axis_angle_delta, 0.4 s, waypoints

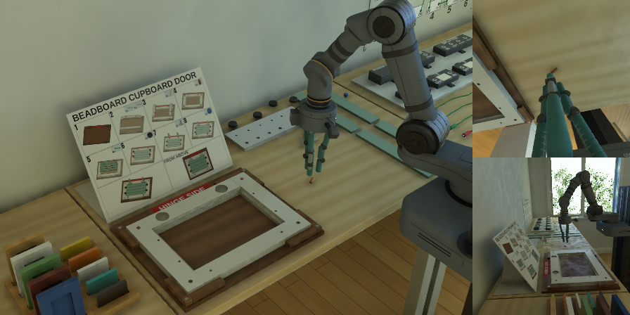R 466 154 839, -3 5 -100, 46 -89 -6, 22. Base. Camera -551 1215 1906, 64 -50 -58, -62 -79 0

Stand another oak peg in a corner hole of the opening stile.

position: 0.0 0.3 -2.0; rotation: -0.83 -0.54 -0.12 6.6
base: 0.0 0.0 0.0
